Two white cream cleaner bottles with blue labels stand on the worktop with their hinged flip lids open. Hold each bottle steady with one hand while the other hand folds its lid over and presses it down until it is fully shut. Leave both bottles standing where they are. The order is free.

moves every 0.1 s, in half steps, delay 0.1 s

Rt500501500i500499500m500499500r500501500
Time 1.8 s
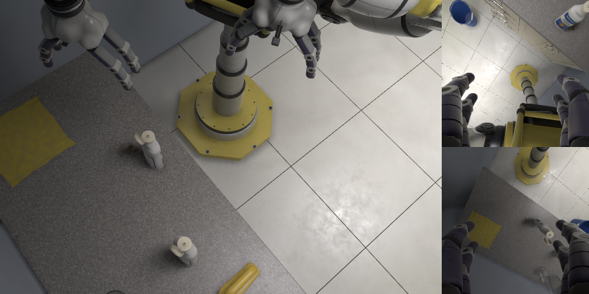C567 R424753412500600500596500471202t529383735i529616735m471616735r471384735e374692517 L549750423500600500404500529202t530617735i529383735m471383735r471617735e664694414

R505504489498498498500t500512500i500488500m500488500r500512500 L505506491496502504500
R511508475494492497500 L512514479491506513500
R520514458487488495500t500510499i500489499m500489499r500511499 L518522466486510524500
R524518447483486496500t500506499i500490499m500490499r500510499 L525528457483512530500
R526520443483484494500t500505500i500489500m500489500r500511500e496516484 L527532455481514532500
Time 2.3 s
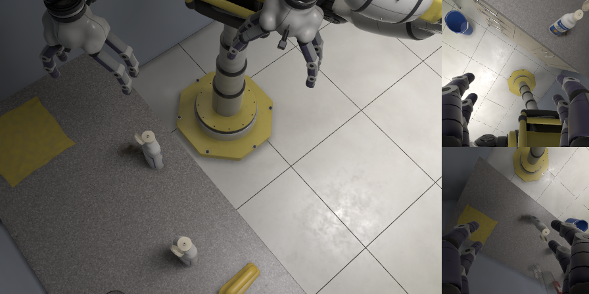C567 R426755405503600494597496477180t529397734i529602735m471602735r471398735e374694515 L551753418489599494406492534202t530617735i529383735m471383735r471617735e671699414

R526520441483484494500t500506500i500488500m500488500r500512500 L527532455481514532500
R524520439481486492500t500508500i500488500m500488500r500512500 L527534451481514532500
R524520441481486492500t500508500i500490500m500490500r500510500 L527532451481512532500
R522520443481484492500t500508500i500495500m500495500r500505500e487522487 L525532453481512532500e593622524
R524520443481484492500t500508500i500497500m500497500r500503500 L527534453481512532500e590632530
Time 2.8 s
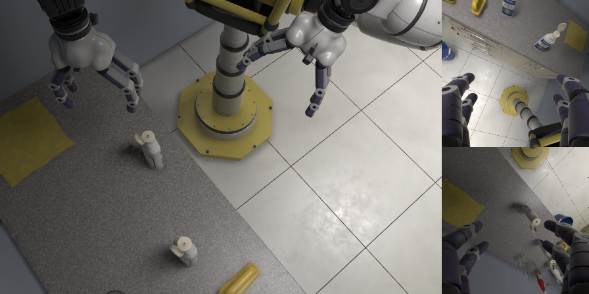C567 R432761389509598482599489492151t529408734i529585734m471585734r471415734e373700509 L556761405461590482416473548202t530617735i529383735m471383735r471617735e697724416

R526520441479484494500t500498500i500497500m500497500r500503500 L529536451481512532500
R526520441479486494500t500505501i500485501m500485501r500515501 L527536451481512532500
R524520441481486492500t500505500i500499500m500499500r500501500 L527534451479514532500
R524518441481486492500t500512500i500491500m500491500r500509500e486532483 L525536451481512532500
R522520441481484492500t500502500i500507500m500507500r500492500e486532483 L525536451481512532500
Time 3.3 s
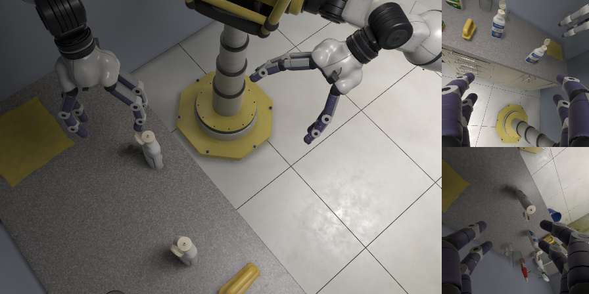C567 R439766373518593469598484509134t529417735i529577735m471577735r471423735e371706503 L561769392435572476433461564202t530617735i529383735m471383735r471617735e719757427

R524520441481484492500i500506500m500506500r500494500e488534483 L527536451481512532500
R522522439481484492500e488538481 L527538451481512532500
R524522439481486492500e488540481 L525538451481512532500
R524520439479486492500e488542479 L525538449482512534500
R524520441479486492500e490542479 L524538447482510534500
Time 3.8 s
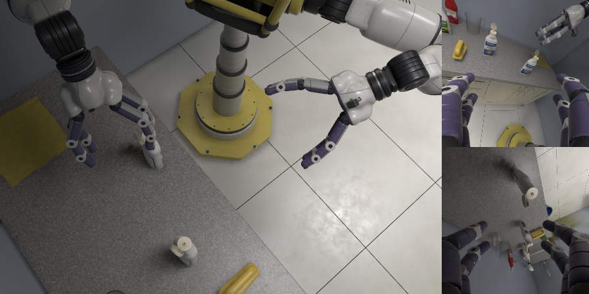C567 R445771357528587459595481525139t529418735i529582735m471582735r471418735e370715497 L565777379415547477455456578202t530617735i529383735m471383735r471617735e731786447

R524520439481484490500e491546477 L520536443481512532500
R524522439481484490500 L514534440481514530500
R522524439481486492500 L501530432481516526500
R520522443481488492500 L484522427482516520500
R518518448483488492500 L470512429483516512500
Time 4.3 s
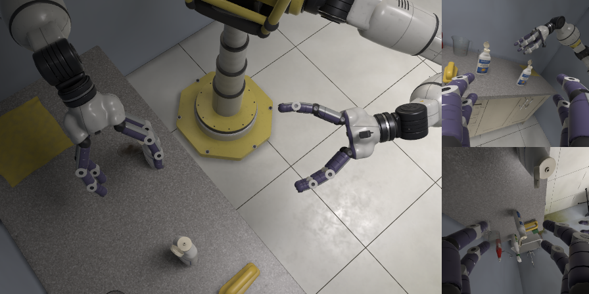C567 R452776342539578452589481542139t529418735i529582735m471582735r471418735e370727488 L567784364403519486479462590202t530617735i529383735m471383735r471617735e732799455

R515516456483490494500 L461502436486516504500
R516514460485490494500 L453494443490514497500
R516514462485492494500e500534484 L450490445489512493500
R512518462485492494500e500536484 L446488448491510491500e455374418
R514520464485490494500e500540484 L442488450491512489500e447390419
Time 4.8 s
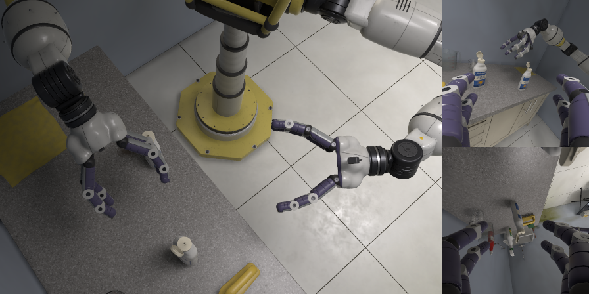C567 R456779330548571448583483553139t529418735i529582735m471583735r471418735e371738482 L556783349401517500495472596202t530617735i529383735m471383735r471617735e725777434

R514524464487490493500 L438484452491512489500
R516526464485490494500 L434480447489514487500
R514534466483490494500 L429476443489516487500
R513538468483488492500 L423478440489516487500
R515546468483486492500 L416474435487518487500
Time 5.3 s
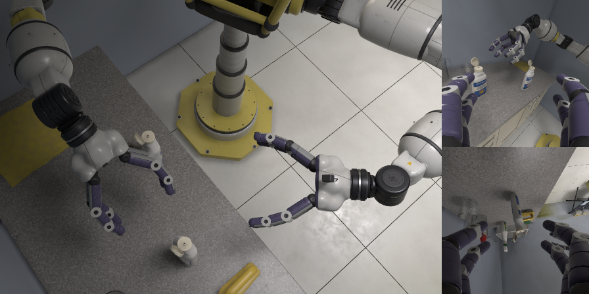C567 R461786321556563446576487564139t529418735i529582735m471583735r471418735e373750476 L539779337404526513508481598202t530617735i529383735m471383735r471617735e705750412

R515552470483486492500e499578488 L414476431484518486500
R515558476481486492500e495578494 L414474431484520486500
R510560483481488492500e494584497 L414472435485518488500
R509564487483488492500e496588498 L414474435485518488500e360482431
R509564489483488490500e500588498 L414474435485518488500e360510433
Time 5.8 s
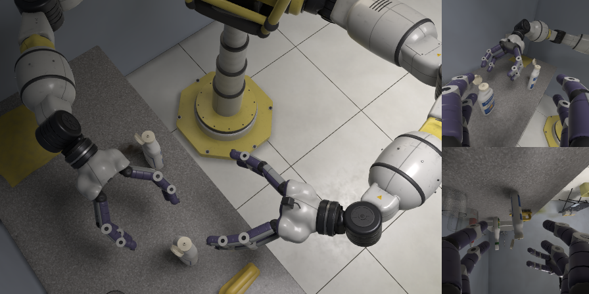C567 R465799315567552447565493575139t529418735i529582735m471583735r471418735e374769471 L517772321412539528527492596202t530617735i529383735m471383735r471617735e669733390

R509562491483488492500e504584500 L421478436487516489500e360528437
R510560495485488494500e508578499 L429480443487514491500e362526449
R508546495487492493500e508562499 L443486454489510495500e382510469
R506532495491496495500 L461490470492506497500e416496487
R502516498
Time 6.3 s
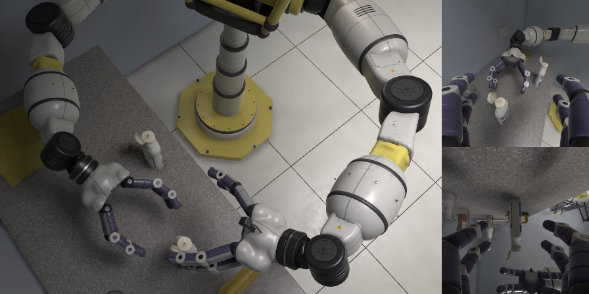C567 R467813313575542449556500583139t529418735i529583735m471583735r471418735e376788470 L499768308421549538543499590202t530617735i529383735m471383735r471617735e630738376

hold
R502498502500500500500
hold
hold
hold
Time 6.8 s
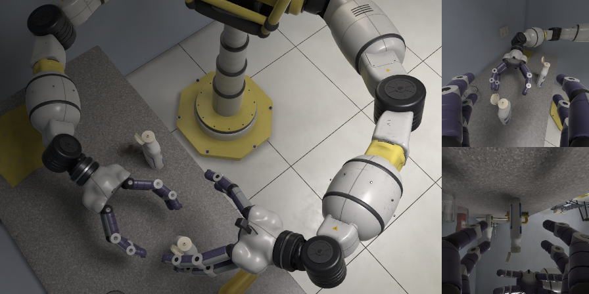C567 R467814313576540449556500583139t529418735i529583735m471583735r471418735e377791470 L498767307421550536542500591202t530617735i529383735m471383735r471617735e626737376

R500486500502502502500t500496500i500503500m500503500r500497500 L526508513498496504500t500495500i500505500m500505500r500495500
R500472500505502506500t500484500i500515500m500515500r500485500 L552516531497490508500t500488500i500512500m500512500r500488500
R502458504505502508500t500477500i500527500m500527500r500473500 L575520544495484511500t500489500i500512500m500512500r500488500e666494544
R505456506505502508500t500475501i500529500m500529500r500471500 L582518551495482513500t500491500i500511500m500511500r500489500e667498554
R492456503507504507500t500485500i500519499m500519499r500481499 L581524556496484515500t500494500i500511500m500511500r500489500e664512563
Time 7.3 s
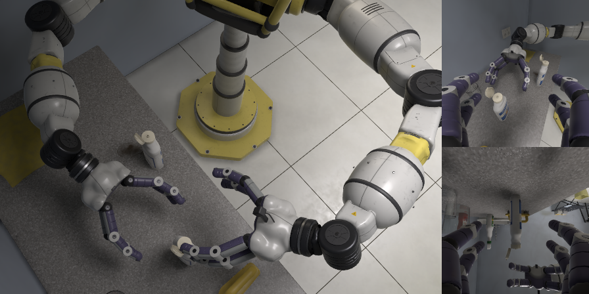C567 R468808313574544449557500582180t529398735i529604735m471604735r471396735e376787470 L508770313416546529535505594184t530605735i529396735m471396735r471604735e646736380

R490456505507502507500t500491499 L585528557496484515500t500495500i500511500m500511500r500489500
R493454509507502509500t500493499 L589528559498484514500t500494500i500511500m500511500r500489500
R491456513507502509500e498444502 L591526560498484514500t500493500i500511500m500511500r500489500
R486456516507502509500t500499500e496442504 L591528562496484515500t500492500i500509500m500509500r500491500
R480460516507502509500e497446506 L589528563496484515500t500492500i500504500m500504500r500496500e625568591
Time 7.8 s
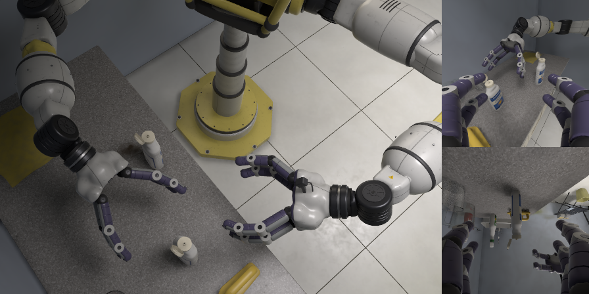C567 R465797315569551448561499580202t529381735i529616735m471616735r471384735e375774470 L529777326407536512517512598155t530594735i529413735m471413735r471587735e687743398

R478464519507502509500 L587530561498484514500t500491500i500503500m500503500r500497500e611568594
R476468521507502509500 L581526556498486514500t500502500i500503500m500503500r500497500e597570594
R474474521507502509500 L578528554497488512500t500494500i500517500m500517500r500483500
R478476521507500507500 L574526552497490510500t500499500i500501500m500501500r500499500
R476480521507500505500 L570526551499488510500t500495500r500504500
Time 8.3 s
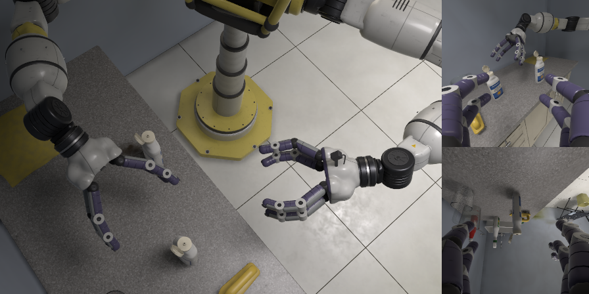C567 R458789321563559449563500577202t529383735i529616735m471616735r471384735e372762474 L550783340403524495499518598135t530585735i529425735m471425735r471575735e716763422

R474482523507500505500 L564528553499490512500i500492500m500492500
R473480525507500507500 L551540559497494512500
R472480523507502507500e490464517 L532546557499500510500
R482488516 L510532537e507548531
R489494509504500504500 L493514513502506502500e498514498
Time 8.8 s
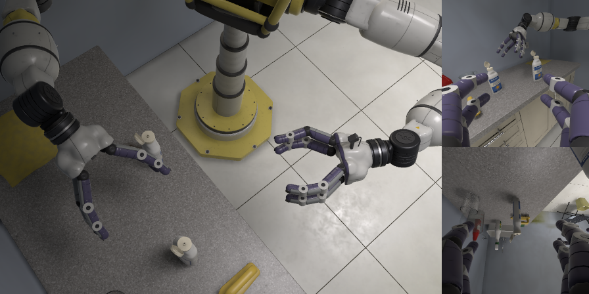C567 R452784327559564451565499576202t529383735i529616735m471616735r471384735e368755478 L564792353402514486489519598140t530583735i529418735m471418735r471583735e730791446

R494500503 L486506500502508498500
R496498500 L486506500
R496496504 L486504504502506498500
R494496505500500502500 L486506502
R494498505 L486508502500504500500
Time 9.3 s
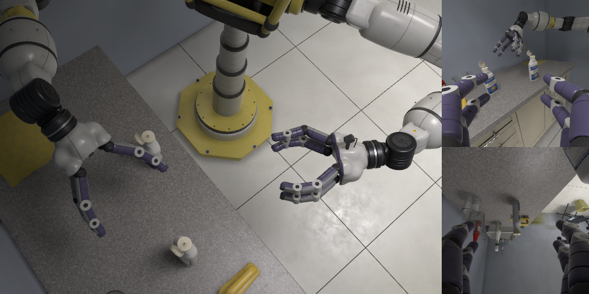C567 R450784328558566452565499576202t529383735i529616735m471616735r471384735e368753479 L560793355402515491494518598140t530583735i529418735m471418735r471583735e729790444

R496498504502500502500 L486508502500504500500e492492483
R496498504 L488504501502504500500e492494483
R496496502 L488504501500504498500e492500485
R494498505 L488508503500504498500e490502483
R494494505500502502500 L486504502500504500500e492502485
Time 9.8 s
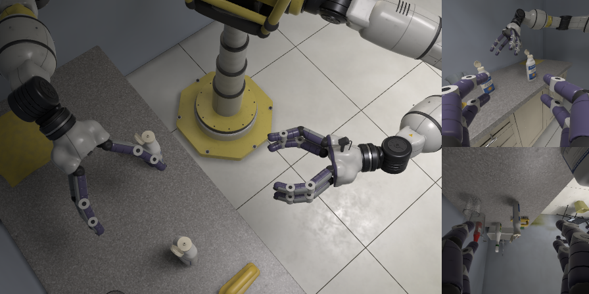C567 R449783329557567452565498576202t529383735i529616735m471616735r471384735e368752480 L557795355401516495498518598140t530583735i529418735m471418735r471583735e727788440

R494498505 L486508502502504500500e492504485
R496496502 L486506502502504500500e492502485
R496498504 L488504501e490504485
R496498504 L488504501500502498500e495504490
R496496502502500502500 L490504499500504498500e492500485
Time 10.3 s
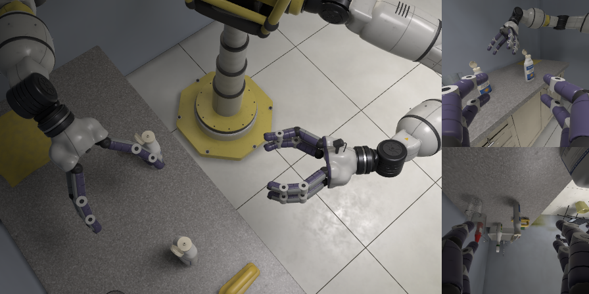C567 R448783330556567452565499576202t529383735i529616735m471616735r471384735e367751481 L554797356401516498501517599140t530583735i529418735m471418735r471583735e725789436

R496498502 L490504499e490500483
R498500502 L490504497e490504485
R496498504 L488502499500502500500e488516485
L490502501502504500500e488522485
R496498502 L488504499502504498500
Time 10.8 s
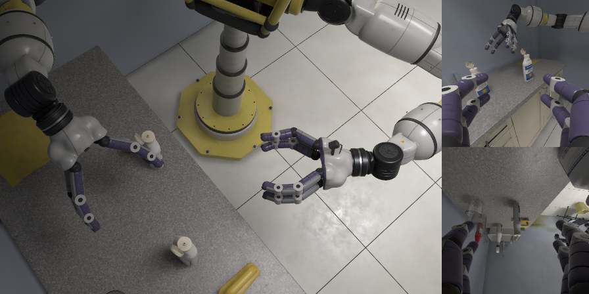C567 R447782331556568453566499576202t529383735i529616735m471616735r471384735e367750481 L551798356401517501504517598140t530583735i529418735m471418735r471583735e723791433

R496500502 L486504500
R496498504500500502500 L486502500500502500500
R496496504 L490502501500504500500
R496496502502502502500 L490504499
L488504497500502498500
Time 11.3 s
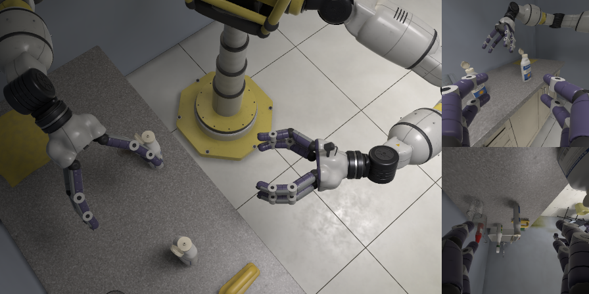C567 R446781332555569453566499575202t529383735i529616735m471616735r471384735e366750482 L548799356402518504507516598140t530583735i529418735m471418735r471583735e720798429

R496498502 L486504500502504498500
R496498504 L488502501
R494498505 L490504499e485528490
R496496504 L488502501500502500500e485530490
R494496505500500502500 L484506500500504500500e478534482
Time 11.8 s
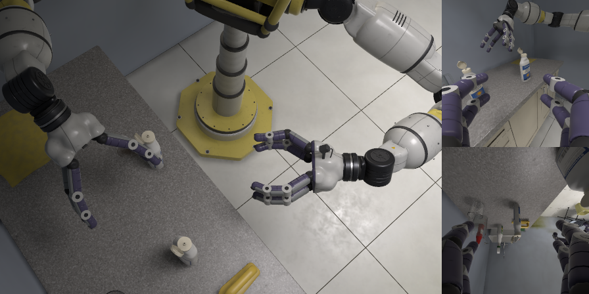C567 R445781333555569453566499575202t529383735i529616735m471616735r471384735e366749482 L545799356402519507510515598140t530583735i529418735m471418735r471583735e716804426

R489494509502500504500 L466510498502510498500e454562463
R481490514504502504500 L445516498504516496500e421596442
R478486517504502504500 L429520498504520496500e404592430
R474486521505502506500 L417524497503522494500
R473480525505502508500 L407526496505524493500
